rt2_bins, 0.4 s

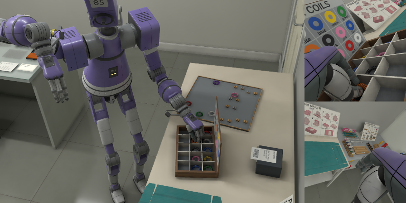R 431 -321 572, 0 0 -100, 100 0 0, 96, tips 15 -12 123, 21 106 124, 4 106 125, -13 107 122. L 462 261 36, 37 3 -93, -90 -25 -37, 0, tips 15 -36 124, 16 -57 125, 7 -44 69, -10 -41 62. Base. Camera 1574 -434 1397, -71 30 -64, 43 90 -6

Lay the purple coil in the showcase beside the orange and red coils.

0 128 128 128 128 128 128 0 128 128 128 128 128 128 128 128 128 128 128 128 128 128 128 128 128 128 245 128 130 128 128 126 128 127 127 130 128 128 130 128 128 128
